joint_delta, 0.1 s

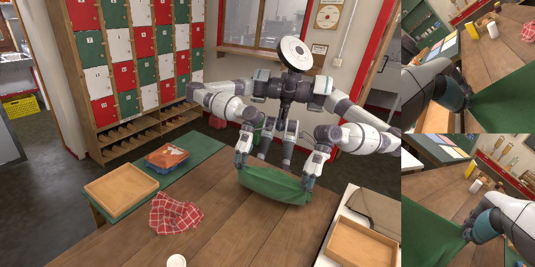R joints 126 47 -90 115 53 -82 79, 766 -143 205, 5 -1 -100, 99 -15 5, 0, tips 21 46 154, 32 63 155, 6 62 154. L joints 108 47 -68 108 54 -78 50, 808 149 206, 5 -1 -100, -99 15 -5, 0, tips 20 -45 153, 30 -63 155, 6 -62 153. Torso joints 350. Base. Camera 1667 -10 902, -80 -32 -51, -38 93 2

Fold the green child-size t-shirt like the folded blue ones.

R484490488463481531490500t503523492i497485494m500495498 L484483494461479532488500t503480493i499513496m500503499 B500500500
